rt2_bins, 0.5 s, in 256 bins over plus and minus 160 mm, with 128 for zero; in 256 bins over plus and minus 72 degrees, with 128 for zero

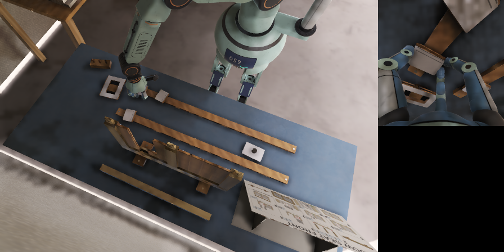R 366 -388 21, -3 -1 -100, 99 15 -3, 45, tips 0 -65 148, 12 6 146, -12 6 146. Base. Camera 822 27 1026, -36 -12 -92, -38 92 3

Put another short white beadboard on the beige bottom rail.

0 153 144 189 114 117 127 201 128 128 128 128 128 128 128 128 128 128 128 128
